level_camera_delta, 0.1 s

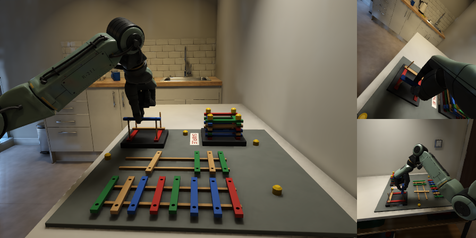R -126 177 682, 2 100 0, 11 0 99, 0, tips 20 43 148, 21 70 150, 9 54 75, -14 52 67. Base. Camera 284, 0 26 96, 100 2 0

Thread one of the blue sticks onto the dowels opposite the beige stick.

R500502500500500500499t501511497i502489497m500500500r500500500 B500500500
